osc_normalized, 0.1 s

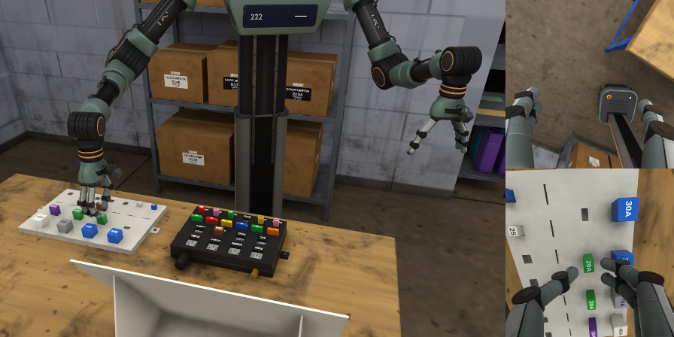R 418 -557 49, 6 -3 -100, 89 -44 7, 29, tips 0 -24 145, 12 22 146, -12 22 146. L 511 351 204, 0 0 -100, 0 -100 0, 126, tips 0 75 145, 12 -74 147, -12 -74 147. Base. Camera 1380 -331 678, -86 17 -48, 19 98 1

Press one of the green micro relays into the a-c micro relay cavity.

[-0.003, 0.006, 0.000, 0.000, 0.000, 0.000, 0.53, 0.000, 0.000, 0.000, 0.000, 0.000, 0.000, 0.000, 0.000, 0.000, 0.000, 0.000, 0.000, 0.000, 0.000, 0.000, -1.00, 0.000, 0.000, 0.000, 0.000, 0.000, 0.000, 0.000, 0.000, 0.000, 0.000, 0.000, 0.000]
